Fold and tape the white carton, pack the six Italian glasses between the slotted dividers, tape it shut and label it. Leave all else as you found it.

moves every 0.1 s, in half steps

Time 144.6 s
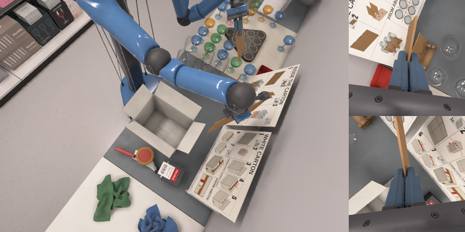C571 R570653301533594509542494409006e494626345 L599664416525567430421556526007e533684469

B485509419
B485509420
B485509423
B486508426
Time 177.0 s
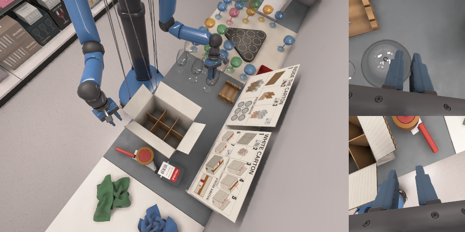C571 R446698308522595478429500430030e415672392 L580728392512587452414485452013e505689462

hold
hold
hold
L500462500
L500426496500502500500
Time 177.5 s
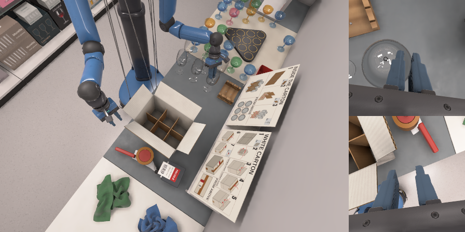C571 R446698308522595478429500430030e415672392 L580722392511587452414485452013e506689461

L497412481498508496500
L490412465495514491500
L485416444491520487500
L481424428490526485500
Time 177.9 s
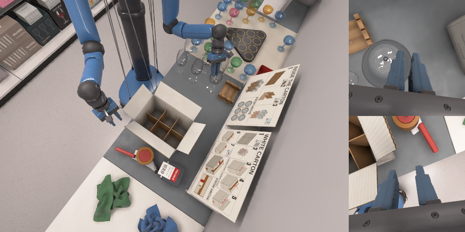C571 R446698308522595478429500430030e415672392 L577704382511584446407489464013e511689458

L477426426489530483500
L474422428486528483500
L470420432484528484500
L469418435484526484500
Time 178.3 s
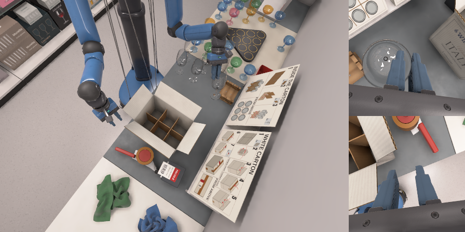C571 R446698308522595478429500430030e415672392 L571687366509577436401499485013e518688451

L469416439484524484500
L466414443483524486500
L466412446483524486500
L464410447482524487500
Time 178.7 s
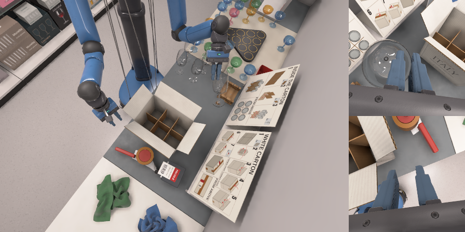C571 R446698308522595478429500430030e415672392 L564668354504567426401510503013e524686441

L463410450482522487500
L461410451483522489500
L458414448484524493500
L453422444487524498500
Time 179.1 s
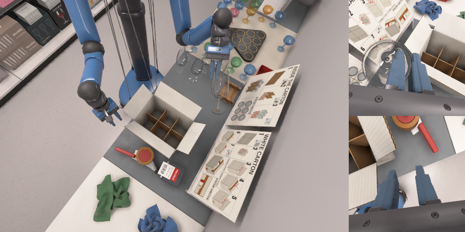C571 R446698308522595478429500430030e415672392 L555649342495558419403517519012e531681429

L445440437493524504500
L435458431500526509500
L426478431508526514500
L419496435513524516500
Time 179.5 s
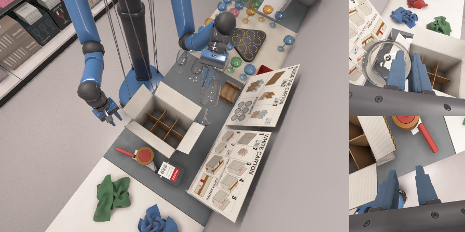C571 R446698308522595478429500430030e415672392 L540642327474559424408509538012e533673414

L412512444516522516500
L409520452519522517500
L409528459522520515500
L415536462522518511500
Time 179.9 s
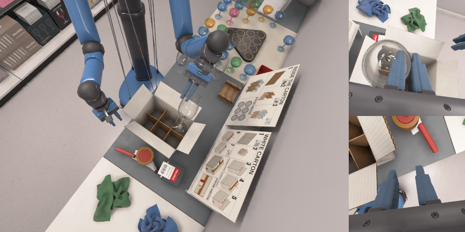C571 R446698308522595478429500430030e415672392 L520647316456566439415491552012e529667404

L440552458521512505500
L469568453519506497500
L488576454517502493500
L498576455516498491500
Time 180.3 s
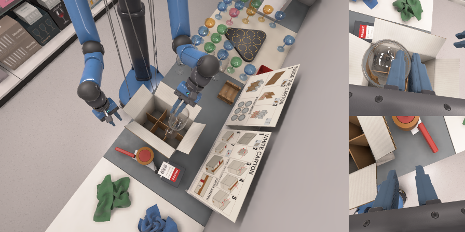C571 R446698308522595478429500430030e415672392 L513662305454575452418485554012e524663398

L498574463515498490500
L494568469515498490500
L493566470513498491500
L494560473513500491500
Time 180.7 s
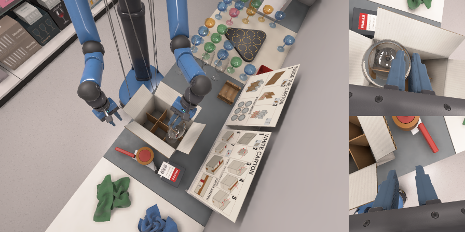C571 R446698308522595478429500430030e415672392 L512677297460583460416484552012e522659394

L497536486508500493500
hold
L504500503
hold
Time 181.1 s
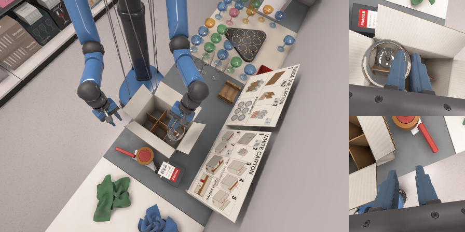C571 R446698308522595478429500430030e415672392 L511680296461584462416485552012e521658392

hold
hold
L493516492504500491500
L489536488506498483500
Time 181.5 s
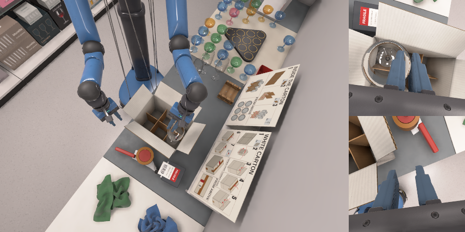C571 R446698308522595478429500430030e415672392 L511683295465587464415487551012e520657392

L491550491505498488500
L496560497
L501572502
L502582504
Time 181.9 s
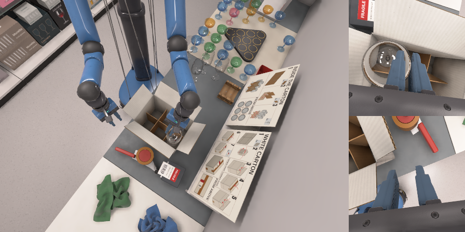C571 R446698308522595478429500430030e415672392 L510698294468588465414489551012e518658392

L501586502
L501586502
L499584503
L498578501
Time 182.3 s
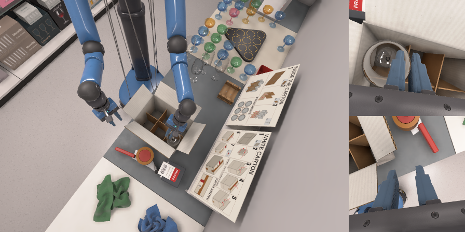C571 R446698308522595478429500430030e415672392 L510718294468588465414489551012e518660394

L500562500
L501544502
L501522502
hold
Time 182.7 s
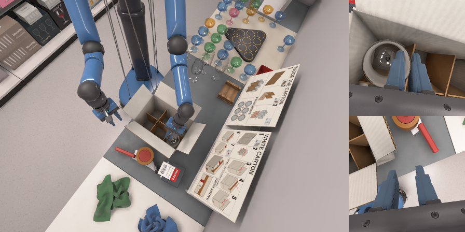C571 R446698308522595478429500430030e415672392 L510726294468588465414489550012e518659393

hold
hold
L500500500500500500510
L500500500500500500509
hold
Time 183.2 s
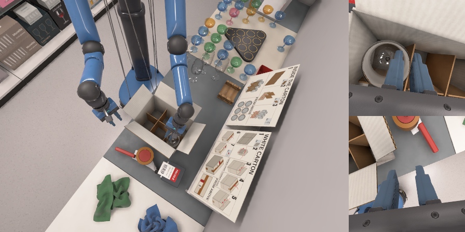C571 R446698308522595478429500430030e415672392 L510726294468588465414489550022e518658393

hold
hold
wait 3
L500460500
L497422504500500500505
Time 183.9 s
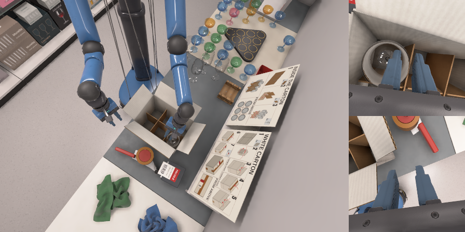C571 R446698308522595478429500430030e415672392 L510723294468588465414489550021e518659393

L491408516
L486410533500502500509
L498416547497500506500
L517424557492498514500
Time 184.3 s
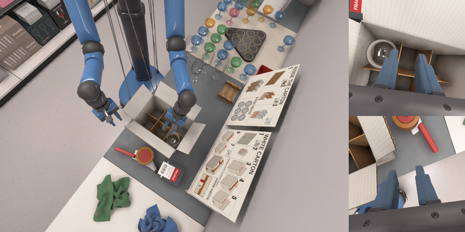C571 R446698308522595478429500430030e415672392 L509703300467587463414489551030e517666400

L540438565489498517500
L555452570487498521500
L557460578486498519500
L554466585488496516500
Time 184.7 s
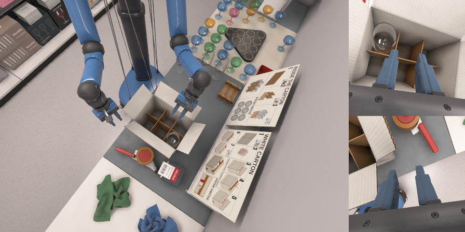C571 R446698308522595478429500430030e415672392 L519691316457578454415483550030e523675414

L547474589491494512500
L544480592491490509500
L547486593493486508500
L549492594497484506500
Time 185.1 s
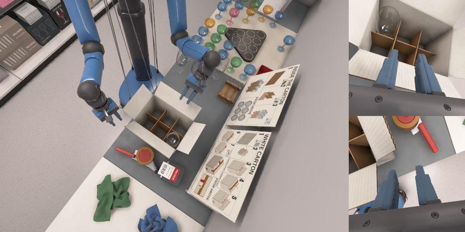C571 R446698308522595478429500430030e415672392 L529687335456571445413480545030e523683431

L554500594500480504500
L559506591501476502500
L564512588503472501500
L565516585504470500500
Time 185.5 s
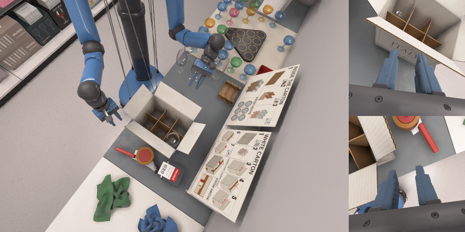C571 R446698308522595478429500430030e415672392 L542687355465570438407478528030e520687446

L568518581506468499500
L572522581507466501500
L574526580507464501500
L573528579509464500500
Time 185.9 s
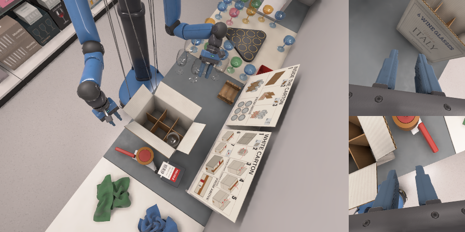C571 R446698308522595478429500430030e415672392 L558692373481573434403477503030e514688455

L571530579511464499500
L569530580511464499500
L567532584511462499500
L564534588511462499500
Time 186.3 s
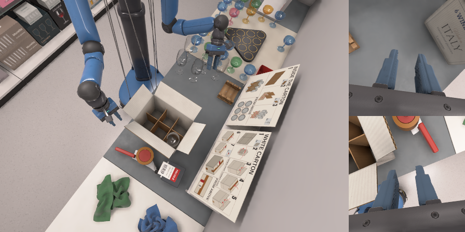C571 R446698308522595478429500430030e415672392 L573699391499578437406479475030e509689460

L561534590512464500500
L557534592512466500500
L552536595512466500500
L549538597512464500500
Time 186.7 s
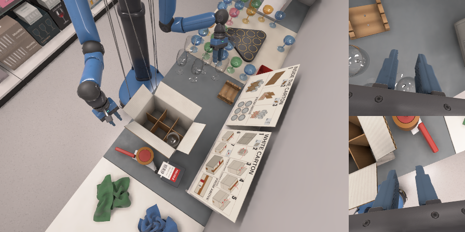C571 R446698308522595478429500430030e415672392 L585706411514582445416481450030e505689461

L546538600513466502500
L539534595513468502500
L523520558509480500500
L507508521
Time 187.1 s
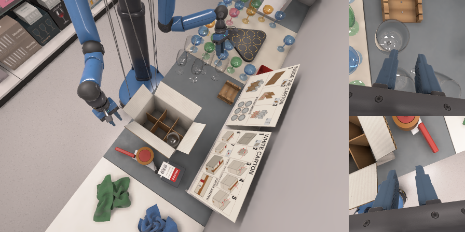C571 R446698308522595478429500430030e415672392 L593712429524586455428484432030e504689460

hold
hold
L520510466
L538522436500498500500
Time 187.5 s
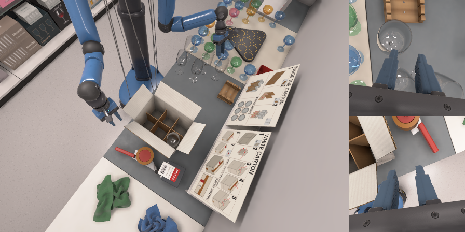C571 R446698308522595478429500430030e415672392 L595714427524586456429485431030e505689460

L535536444
L522546465
L510552485500500500500
L501552497
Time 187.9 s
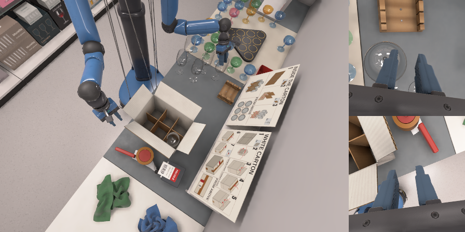C571 R446698308522595478429500430030e415672392 L600723418524587456429485431030e509689460

L496532502
hold
hold
L502500499500500500470
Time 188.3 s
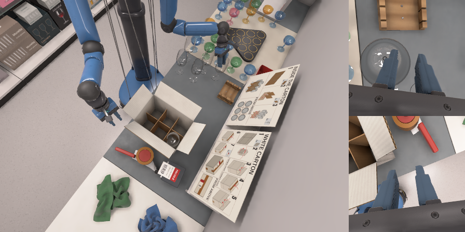C571 R446698308522595478429500430030e415672392 L600727418524587456429485431030e508689460

hold
hold
hold
hold
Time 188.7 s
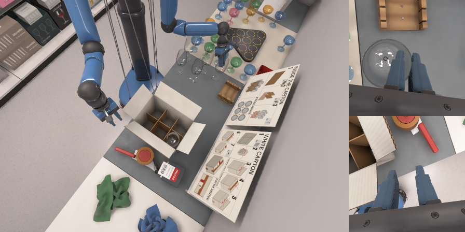C571 R446698308522595478429500430030e415672392 L600728418524587456429485431012e508689460

hold
hold
hold
L500462500
L498424496500502500500
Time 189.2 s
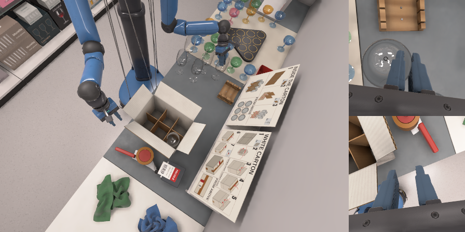C571 R446698308522595478429500430030e415672392 L600722418524587456429485431012e509689460

L489410481499508498500
L481416461498516496500
L470426441497524495500
L461432425496528493500
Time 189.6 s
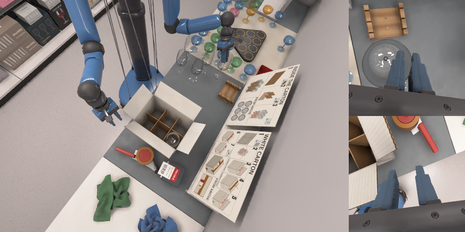C571 R446698308522595478429500430030e415672392 L595705408520586452420486442012e513689458

L457434421495530491500
L456432424494532489500
L455432427493532488500
L454428429493532488500
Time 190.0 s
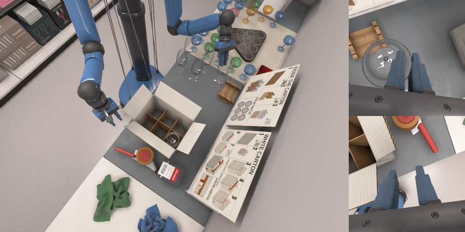C571 R446698308522595478429500430030e415672392 L585691391515582445408492462012e518688455

L452426433492532486500
L451424436492532482500
L452422437489530481500
L450422438489530481500
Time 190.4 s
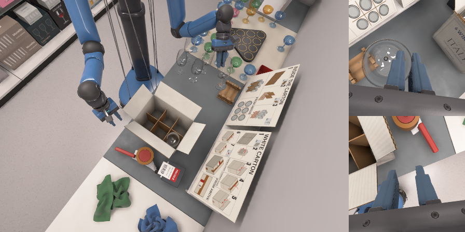C571 R446698308522595478429500430030e415672392 L575674377512577437401503485012e523687449

L450422438488528482500
L448424439486528483500
L447426440486528483500
L444428440486526483500
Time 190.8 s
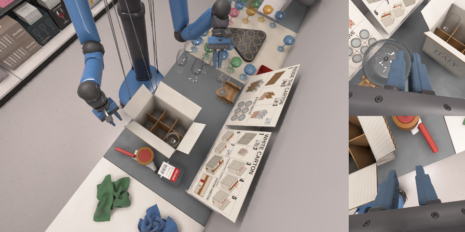C571 R446698308522595478429500430030e415672392 L563658363508569428401516505012e528684439

L440430437486524487500
L437436436486526492500
L432446435486526496500
L427456433489524501500
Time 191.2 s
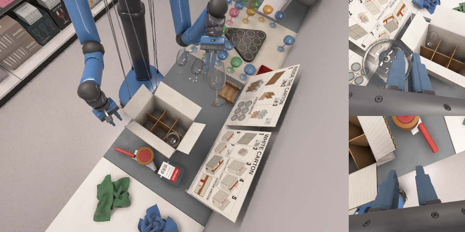C571 R446698308522595478429500430030e415672392 L548645348496562421405522522012e530680427

L419468433494524506500
L416478434499524510500
L412492439503522514500
L407504444508520518500
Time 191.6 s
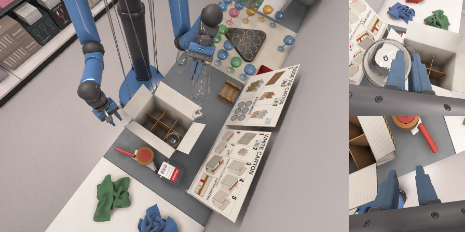C571 R446698308522595478429500430030e415672392 L529642334477561424409514539012e528675416

L405514452513520520500
L403520457516520521500
L405528464518518520500
L407536469520514519500
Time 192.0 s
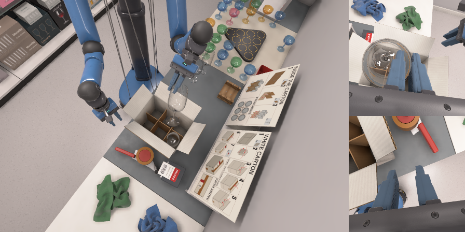C571 R446698308522595478429500430030e415672392 L508647324457565438415494552012e522672409

L428552469521508509500
L449568466520504498500
L465578465516502491500
L476580465513498486500
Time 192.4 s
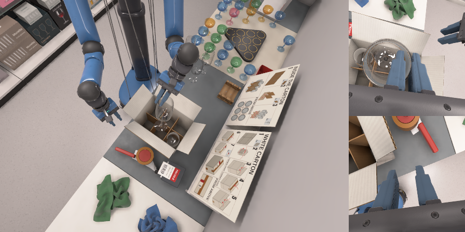C571 R446698308522595478429500430030e415672392 L497662316457574449416488554012e516671406

L483576468515498485500
L486570474515498490500
L486568475515498490500
L487562477513500491500
